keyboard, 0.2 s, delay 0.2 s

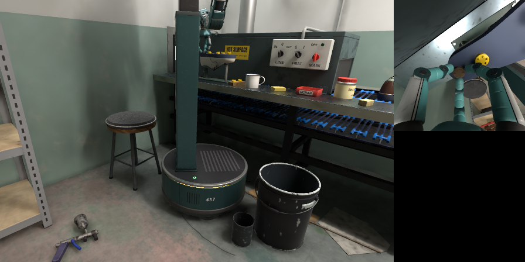R 53 27 1742, 0 100 0, -24 0 -97, 27, tips 0 -22 152, 19 11 152, -19 11 152. Base. Camera 910, 1 35 94, 100 -3 0

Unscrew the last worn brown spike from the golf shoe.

> r1 e6 z5 thumb 0 -1 0 index 2 1 0
